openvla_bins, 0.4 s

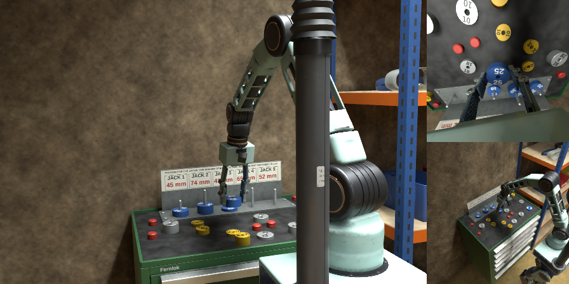R 63 178 1280, -5 95 31, -92 8 -40, 57. Base. Camera 440, -3 -99 -13

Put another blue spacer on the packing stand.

160 100 189 129 138 131 85 128 128 128
